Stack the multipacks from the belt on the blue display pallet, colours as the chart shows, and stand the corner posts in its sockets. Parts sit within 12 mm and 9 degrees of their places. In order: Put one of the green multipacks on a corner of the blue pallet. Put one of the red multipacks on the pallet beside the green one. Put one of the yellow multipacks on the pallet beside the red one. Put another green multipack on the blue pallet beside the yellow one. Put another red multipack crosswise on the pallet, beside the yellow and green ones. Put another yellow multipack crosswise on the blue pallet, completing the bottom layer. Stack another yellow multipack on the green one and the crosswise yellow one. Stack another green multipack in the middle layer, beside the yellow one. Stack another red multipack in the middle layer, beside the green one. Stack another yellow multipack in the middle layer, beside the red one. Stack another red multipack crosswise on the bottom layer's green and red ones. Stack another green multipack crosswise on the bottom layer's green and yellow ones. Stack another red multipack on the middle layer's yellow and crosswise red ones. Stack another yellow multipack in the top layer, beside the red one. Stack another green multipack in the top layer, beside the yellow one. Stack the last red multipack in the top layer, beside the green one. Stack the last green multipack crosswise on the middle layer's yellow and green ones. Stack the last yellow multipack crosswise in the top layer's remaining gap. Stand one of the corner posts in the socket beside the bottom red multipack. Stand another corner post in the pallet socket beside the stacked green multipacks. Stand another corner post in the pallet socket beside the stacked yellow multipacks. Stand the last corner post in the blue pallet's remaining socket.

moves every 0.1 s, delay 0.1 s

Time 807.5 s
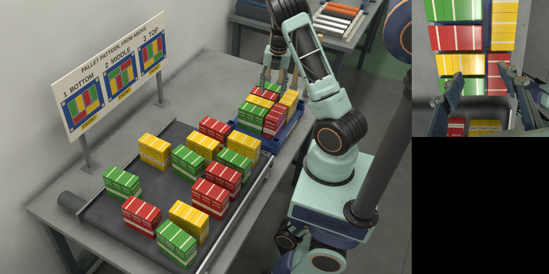C543 R566728557500600500597500476066e556608489

R446498470499483500500
R447498470499483500500
R445499469499482501500
R447499470500483501500
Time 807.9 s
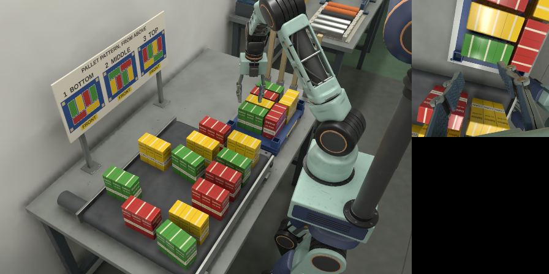C543 R543727544501600500600499503066e551604477

R447499469500483500500
R445498468499482500500e485501479
R445499469499482500500
R446500470500483501500
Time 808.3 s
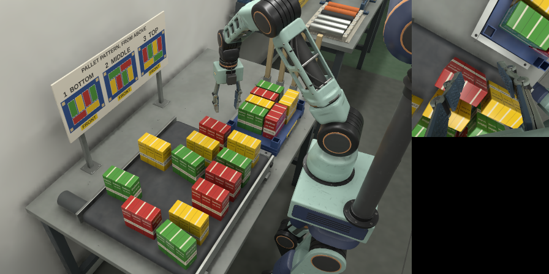C543 R519727530501600500596499529066e545603467

R446500469500483501500
R447499470500483500500
R445500469499482500500
R445501469499482501500
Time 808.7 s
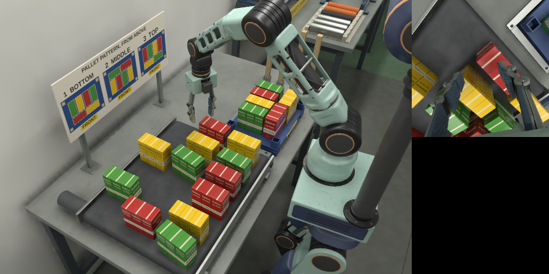C543 R496727517501600500585499553066e539605460

R447501470500482501500
R446501470500483501500
R447502469500483501500
R449503470500483501500
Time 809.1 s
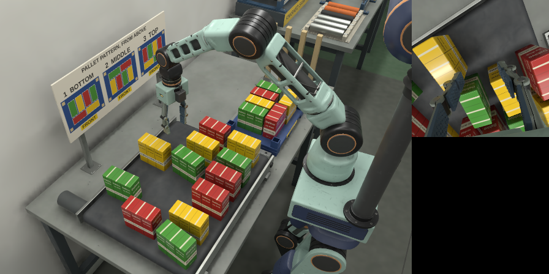C543 R473727503501600500568499573066e531611456

R460504477500486501500
R473505485500491500500
R487503493
R496501498500499501500
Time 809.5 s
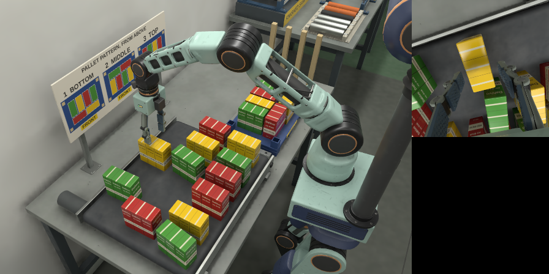C543 R457729494501600500553499584066e524619454

hold
hold
hold
hold
hold
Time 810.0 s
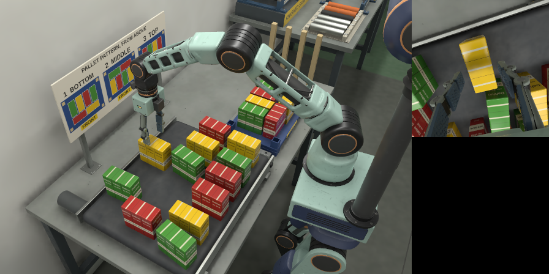C543 R457729494501600500553500585066e524619454

R500500501
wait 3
R500509499
R499519499e493509499
R499524499e491512500
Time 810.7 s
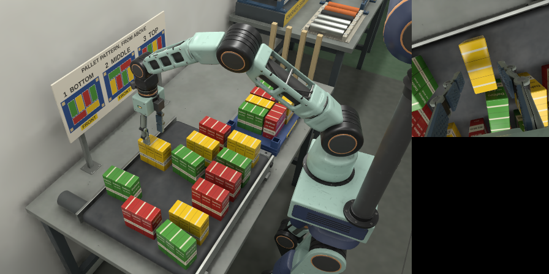C543 R457730494500600500553500585066e523620454

R499524500e492511502
R500516500e495507502
R501508500500500500472e498504501
R500502500e500501500
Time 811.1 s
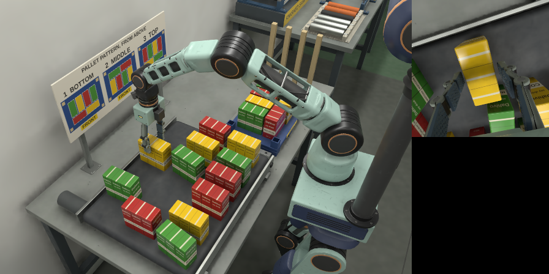C543 R457740494501600500553499585066e520624454

hold
hold
hold
hold
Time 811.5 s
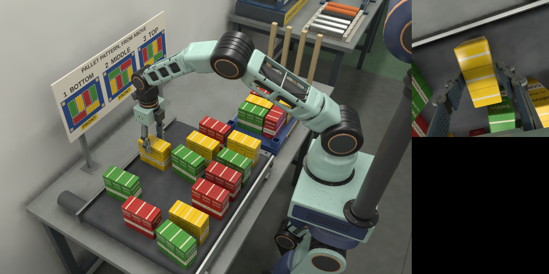C543 R457740494501600500553500585055e520625455

hold
hold
R501499500
R501491500
R501482503
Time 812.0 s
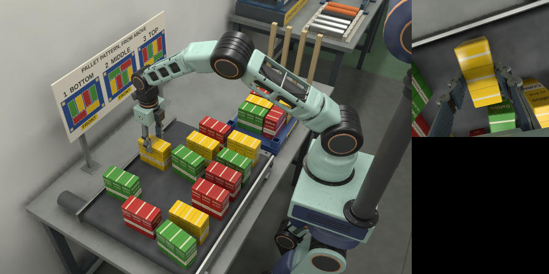C543 R457740494501600500553500585051e520625454

R504473517
R511470533
R518474547
R521480552
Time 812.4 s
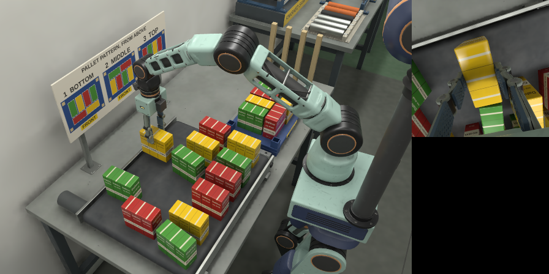C543 R459731501501600500553499585051e523621457

R526485554500499500500
R528487552
R531489551e510500523
R532489549
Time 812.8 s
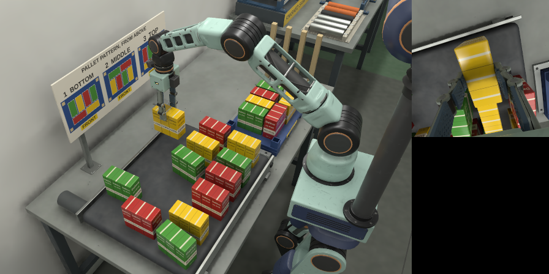C543 R470725524501600499552500585051e528620470

R536490548
R539491547
R541491543
R543492540
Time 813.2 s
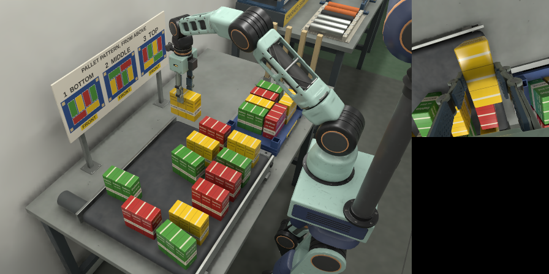C543 R485722545501600499552500585051e534620480

R546492538501500500500
R548492537
R550493533
R552493530
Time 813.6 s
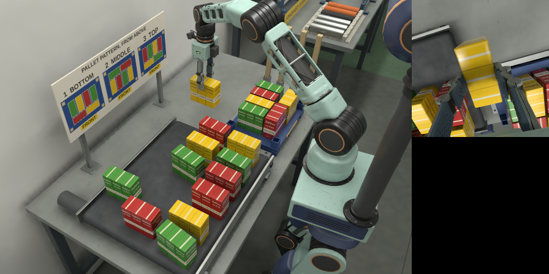C543 R504719562500600500552500585051e543619490

R553493526500499500500
R554493524e520497513
R556494521
R559494518
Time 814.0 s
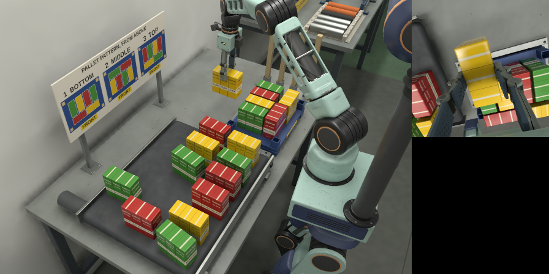C543 R527717575500600499551501586051e552617496

R559494514
R558495512500500499500
R558495508
R560495506
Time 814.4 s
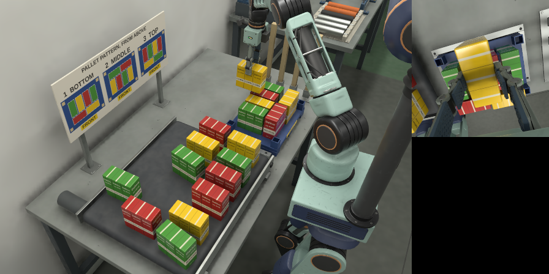C543 R552716582500600500551500586051e563615501

R561496503
R558498500
R545499498
R530500497
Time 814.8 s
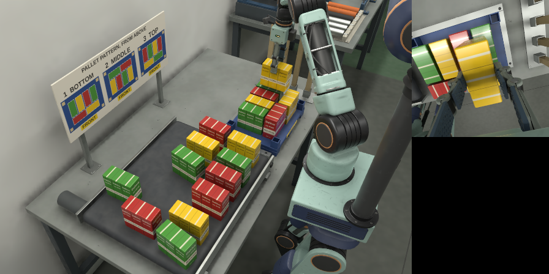C543 R578715584500600499551500586051e574612503

R513500498500499499500
hold
R500498500500500500500
R500498500
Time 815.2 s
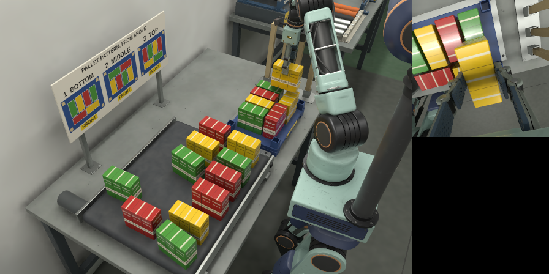C543 R586716583501600499550500586051e577612503

R500499500
R499503500
R499508500
R500511500
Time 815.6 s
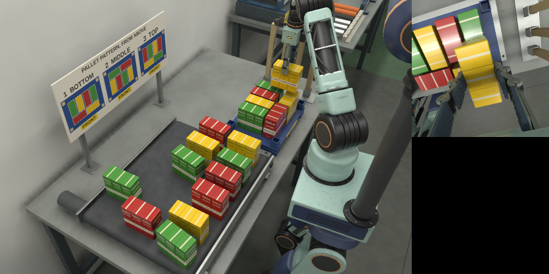C543 R586717584500600499551500586051e577612504

R501509500
R500505500
R500504500501500500510e496502501
hold
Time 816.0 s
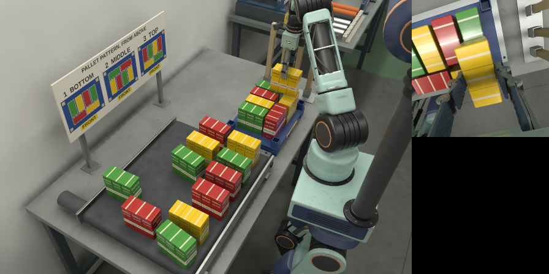C543 R586721584500600499551500586051e577614505

hold
hold
R500499499
R500489499
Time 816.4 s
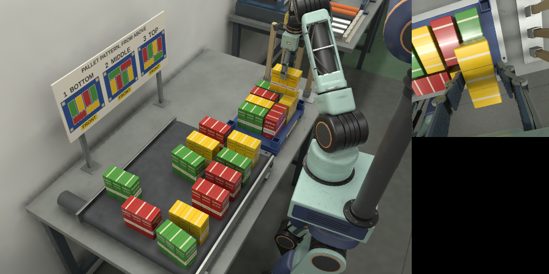C543 R586722584500600500551500586062e576614505

R500478499
R498469498
R495467493500502500540
R484478479499506500540
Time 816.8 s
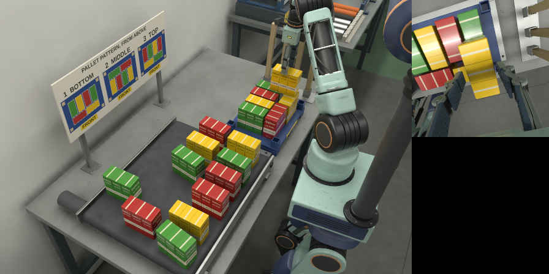C543 R586714583500600500551500586062e576611502

R474492464499510500540
R465499456500512500540
R463502454500513500540
R462504453499513500540
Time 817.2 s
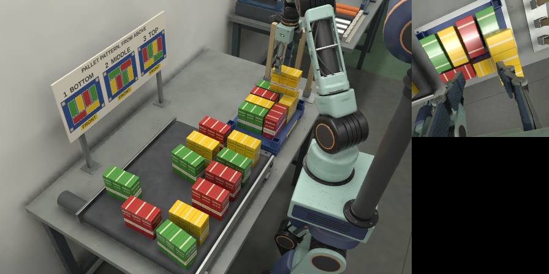C543 R576708570500600501562499579062e572601490

R461505454499513500540
R460506455499513501540
R460506456499512501540
R459506457499512500527
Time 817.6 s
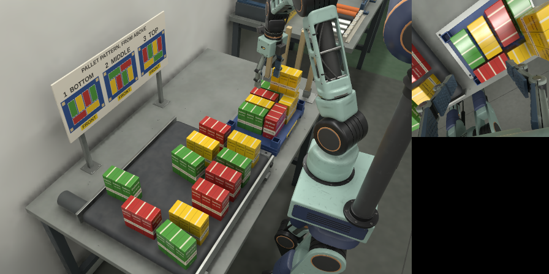C543 R559710549500600501576499565101e568594475

R458506457499513500500
R457507458499513500500
R457507458499513501500e489498479
R456507459499513501500
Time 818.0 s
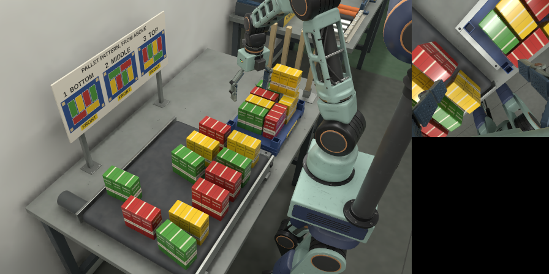C543 R541713530501600501587499549128e565591463

R455508459499513500500
R454508460499513500500
R454508461500513501500
R453508461500513501500
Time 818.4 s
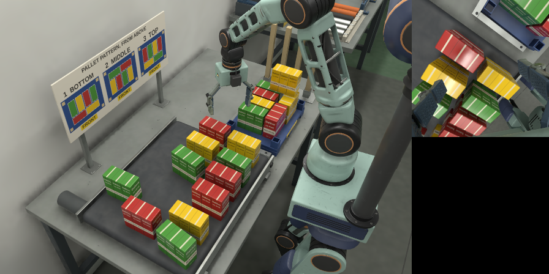C543 R522716512501600500595499531128e559592455

R453508462499513501500
R452508464499512501500
R451508464500512501500
R452508465500513501500
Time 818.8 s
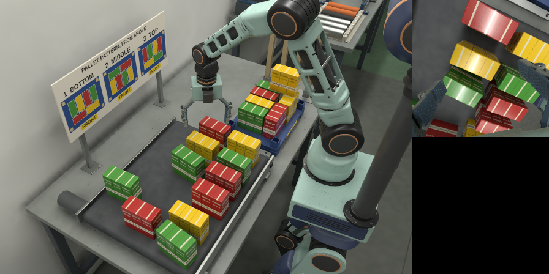C543 R501720495501600500599499511128e550595448

R451508464499513501500
R450508466499513500500
R449508467500513501500
R449509468500512501500
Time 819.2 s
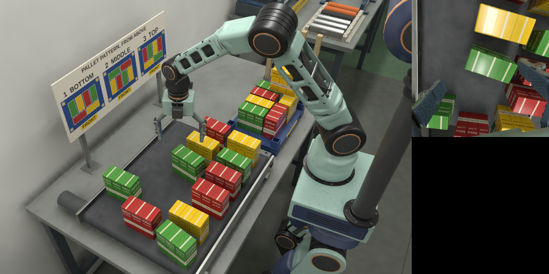C543 R480723480501600500600499491128e538602441

R448509468500513501500
R448510470500513501500
R448510471500512501500
R448510472500512501500
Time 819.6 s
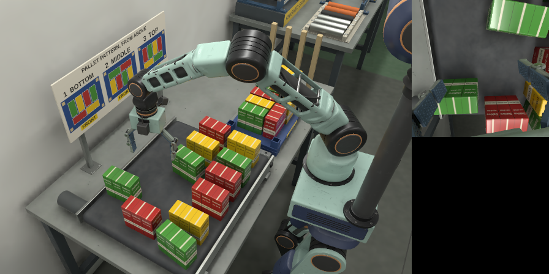C543 R457727466501600500596499472128e526615433

R449510474500512502500
R461510481499509502500
R474508488499506501500
R487505496500504501500
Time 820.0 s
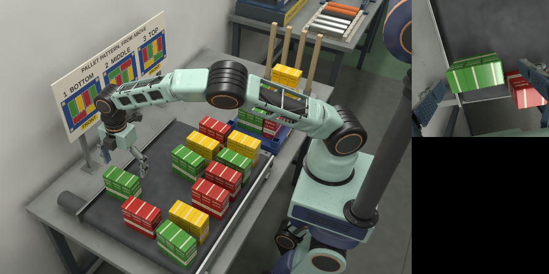C543 R437732454501600500590499456128e515631431

hold
hold
R500499501
R500501501
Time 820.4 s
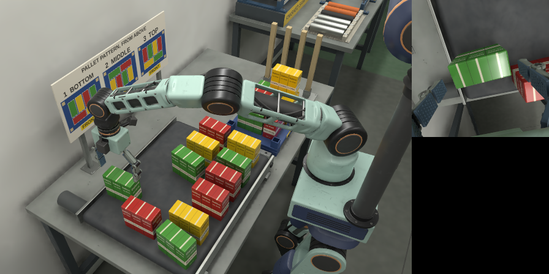C543 R434733453501600500588499453128e513635431

R500508501
R500516501
R500521500e496511497
R499519500
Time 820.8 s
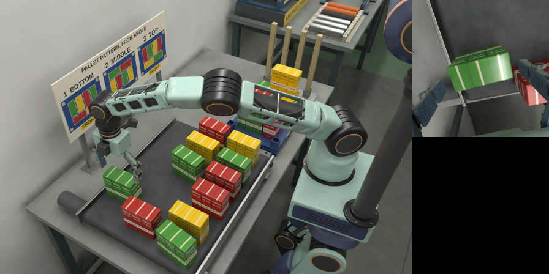C543 R434736453501600500588499453128e513636431

R500513500
R500507500500500501472
hold
hold
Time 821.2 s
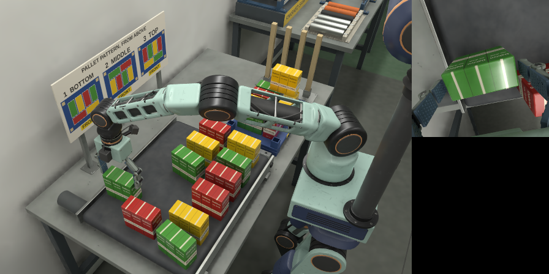C543 R434743453500600500588500453127e511639430

hold
hold
hold
R500498501
R500489501
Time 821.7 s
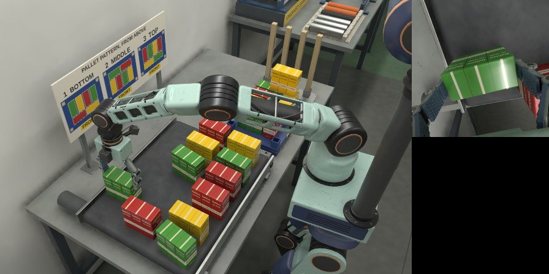C543 R434743453500600500588500453113e511639430

R500476502
R503459507500500500500
R507448515
R513451529
